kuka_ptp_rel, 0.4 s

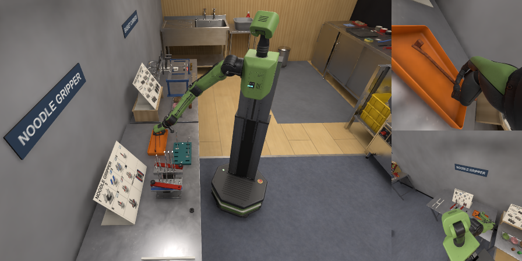R joints -17 47 62 -45 66, 241 -659 832, -28 -23 -93, 53 -85 5, 0, tips 18 37 106, 20 53 108, 7 45 63, -10 43 57. Torso joints 875. Base. Camera 1303 133 1973, -70 -31 -65, -39 92 -2

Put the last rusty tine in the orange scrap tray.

PTP_REL {A1 2.33, A2 -1.68, A3 -6.01, A4 6.44, A5 0.21}
